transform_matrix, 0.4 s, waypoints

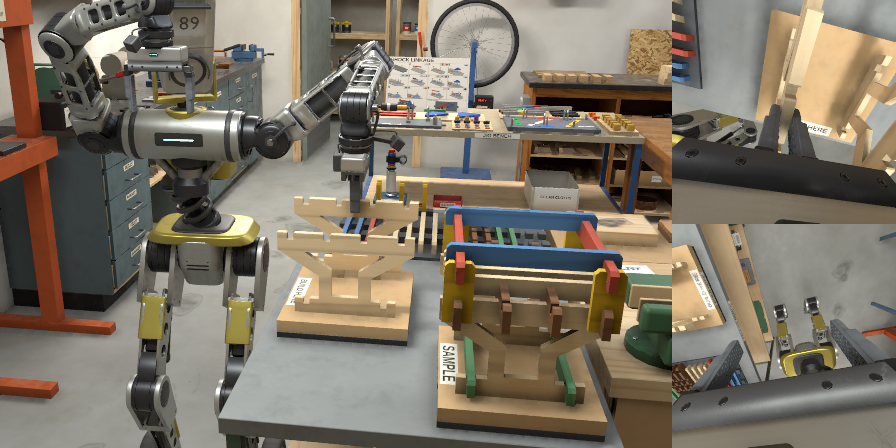R 339 43 405, 0 0 -100, 0 -100 0, 110. L 338 445 209, -9 1 -100, 100 -4 -9, 12. Base. Camera 1781 548 661, -94 -9 -32, -10 99 1
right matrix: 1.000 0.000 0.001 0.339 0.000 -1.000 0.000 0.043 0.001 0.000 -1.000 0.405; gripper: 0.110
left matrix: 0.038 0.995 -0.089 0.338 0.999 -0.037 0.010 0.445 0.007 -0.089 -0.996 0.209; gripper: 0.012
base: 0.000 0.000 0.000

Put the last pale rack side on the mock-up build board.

right matrix: 1.000 0.000 0.000 0.339 0.000 -1.000 0.000 0.042 0.000 0.000 -1.000 0.405
left matrix: 0.037 0.998 -0.044 0.334 0.999 -0.037 0.009 0.445 0.008 -0.044 -0.999 0.209; gripper: 0.000
